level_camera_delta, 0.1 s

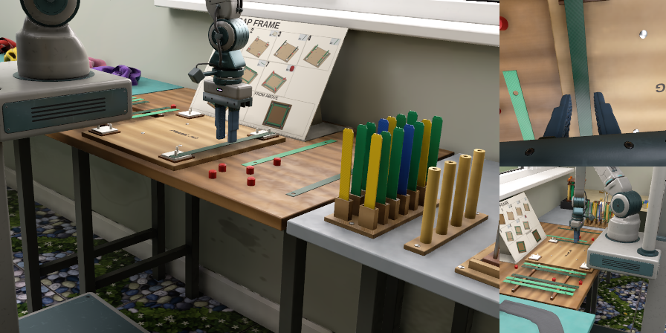R -40 381 1399, 0 100 0, -72 0 70, 27. Base. Camera 422, 1 31 95, 100 -3 0

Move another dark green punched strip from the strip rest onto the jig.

R494463514500501499500 B500500500
